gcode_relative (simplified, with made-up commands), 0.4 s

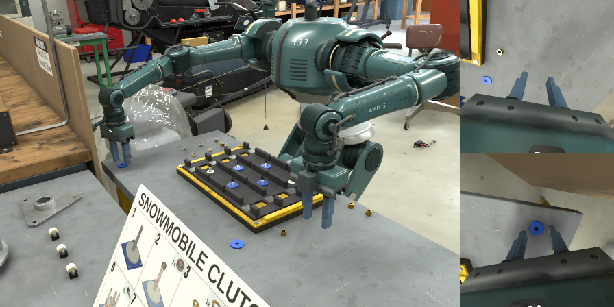R 620 -243 26, 0 0 -100, 39 -92 0, 44. L 443 488 104, 0 1 -100, -12 99 1, 39. Base. Camera 979 1039 585, -48 -78 -40, -84 54 -5

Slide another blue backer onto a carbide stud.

T1 G91 G1 X-0.3 Y0.1 Z-0.9
